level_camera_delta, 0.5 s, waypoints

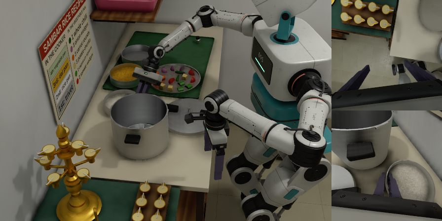R -159 1149 1487, -36 75 -56, -84 0 54, 13. L 135 1032 1016, 0 100 0, -16 0 99, 128. Base. Camera 1190, -2 62 78, 100 3 0

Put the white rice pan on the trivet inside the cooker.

R500501501561500461500 L500500500 B500500500
